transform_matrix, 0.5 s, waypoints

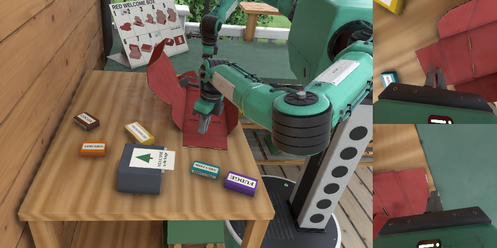R 435 -330 38, 2 -4 -100, -5 -100 4, 0. L 469 193 49, 6 -4 -100, -52 -85 0, 6. Base. Camera 571 1011 605, -5 -83 -55, -100 0 8
right matrix: 0.999 -0.049 0.016 0.435 -0.049 -0.998 -0.041 -0.330 0.018 0.040 -0.999 0.038; gripper: 0.000
left matrix: 0.850 -0.524 0.063 0.469 -0.522 -0.852 -0.043 0.193 0.076 0.004 -0.997 0.049; gripper: 0.006
base: 0.000 0.000 0.000

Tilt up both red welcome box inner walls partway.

right matrix: 0.999 -0.048 0.013 0.434 -0.048 -0.998 -0.044 -0.330 0.015 0.043 -0.999 0.037
left matrix: 0.999 -0.054 0.011 0.460 -0.054 -0.997 0.057 0.248 0.008 -0.057 -0.998 0.037; gripper: 0.000
